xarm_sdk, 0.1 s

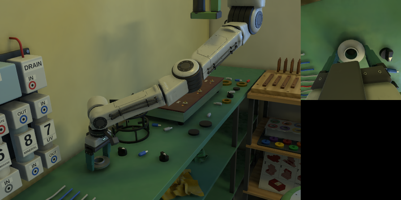R 717 514 23, 14 0 -99, -1 -100 0, 81. Base. Camera -3 1261 658, 50 -79 -37, -86 -51 -6
arm.set_servo_cartesian([716.8, 514.1, 23.0, -180.0, -8.0, -0.7])
arm.set_gripper_position(731)
base.move(0.0, 0.0, 0.0)

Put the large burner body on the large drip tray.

arm.set_servo_cartesian([717.3, 512.9, 40.5, -180.0, -8.0, -0.7])
arm.set_gripper_position(596)
base.move(0.0, -0.1, 0.0)
